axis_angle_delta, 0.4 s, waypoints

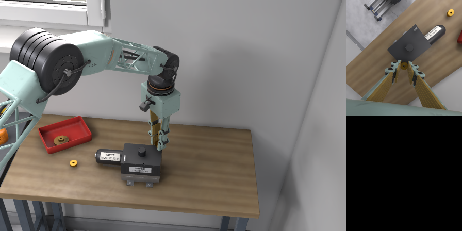R 847 -534 132, 0 0 -100, 75 67 0, 26. Camera -290 -601 1237, 76 1 -65, 6 -100 5

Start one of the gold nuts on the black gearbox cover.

position: 0.0 0.0 -0.6; gripper: 0.0
